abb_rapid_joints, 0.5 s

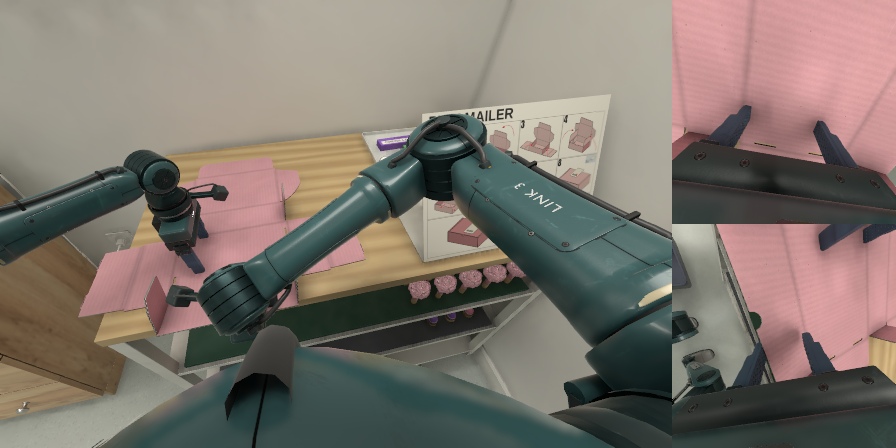R joints 85 -1 -110 108 -129 80 28, 365 87 885, 47 10 -88, 88 -1 47, 50. L joints 73 38 -84 83 77 -84 -42, 518 206 875, 0 0 -100, -100 -4 0, 88. Torso joints 416. Base. Head -11 47. Camera 105 -17 1344, 67 -14 -73, -20 -98 0
T_ROB_R: MoveAbsJ [85.2,-0.9,-109.8,108.5,-129.4,79.8,27.9], vmax, fine, tool0;
T_ROB_R: g_MoveTo 50.4;
T_ROB_L: MoveAbsJ [72.9,38.1,-83.8,83.2,77.3,-83.9,-42.5], vmax, fine, tool0;
T_ROB_L: g_MoveTo 88.1;
Set_torso [415.9];
Set_base [0.0,0.0,0.0];
Set_head [-11.5,47.0];

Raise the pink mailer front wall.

T_ROB_R: MoveAbsJ [88.6,2.4,-102.0,101.0,-114.3,77.0,12.9], vmax, fine, tool0;
T_ROB_R: g_MoveTo 49.6;
T_ROB_L: MoveAbsJ [72.1,38.0,-84.2,82.9,76.9,-82.9,-42.5], vmax, fine, tool0;
T_ROB_L: g_MoveTo 88.3;
Set_base [0.2,0.1,0.0];
